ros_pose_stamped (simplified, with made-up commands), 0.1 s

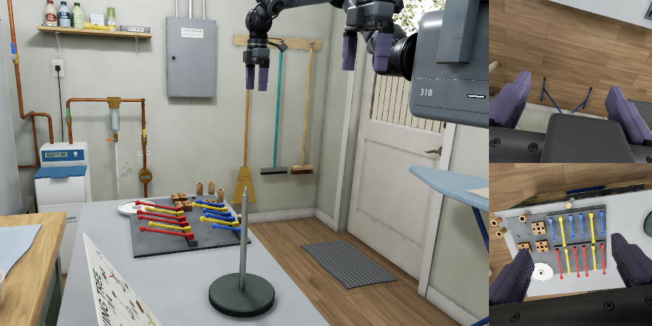R 356 -533 499, 0 0 -100, 0 100 0, 94. L 317 -45 571, 0 0 -100, 0 -100 0, 94. Base. Camera 872 630 550, -37 -90 -24, -93 38 4
right_pose: {position: {x: 0.3562, y: -0.5325, z: 0.4989}, orientation: {x: -0.001, y: -1.000, z: 0.000, w: 0.000}}
right_gripper: {position: 0.0940}
left_pose: {position: {x: 0.3172, y: -0.0448, z: 0.5711}, orientation: {x: -1.000, y: 0.000, z: 0.000, w: 0.000}}
left_gripper: {position: 0.0940}
base: {forward: 0.0000, left: 0.0000, turn_left: 0.000}

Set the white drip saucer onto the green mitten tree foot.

right_pose: {position: {x: 0.3564, y: -0.5331, z: 0.4994}, orientation: {x: -0.001, y: -1.000, z: 0.000, w: 0.000}}
left_pose: {position: {x: 0.3174, y: -0.0454, z: 0.5715}, orientation: {x: -1.000, y: 0.000, z: 0.000, w: 0.000}}
base: {forward: 0.0073, left: -0.0474, turn_left: 0.054}
